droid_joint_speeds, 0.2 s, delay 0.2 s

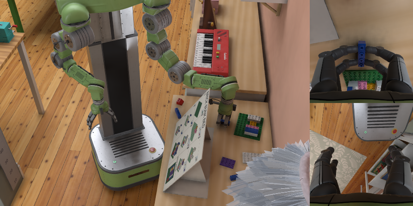R joints -22 -60 21 131 37 -112 -31, 159 -166 642, 0 0 -100, 0 100 0, 126, tips 18 -74 147, 18 74 147, -18 74 147, -18 -74 147. L joints 27 2 46 64 122 145 53, 483 400 727, 0 0 -100, -73 68 0, 13, tips 18 15 131, 18 -14 131, -18 -14 131, -18 14 131. Torso joints 569. Base. Camera 1611 -382 2109, -69 25 -68, 36 93 -2

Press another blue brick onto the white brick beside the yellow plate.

[0.00, 0.00, 0.00, 0.00, 0.00, 0.00, 0.00, 0.00, 0.000, 0.000, 0.000, 0.000, 0.000, 0.000, 0.000, 0.000, 0.000, 0.000, 0.000, 0.000, 0.00, 0.00, 0.00, 0.00, 0.00, 0.00, 0.00, 1.00, 0.000, -0.032, -0.021, 0.000, 0.042, -0.033, 0.000, 0.041, -0.033, 0.000, -0.045, -0.032, 0.000, 0.000, 0.000, 0.00]
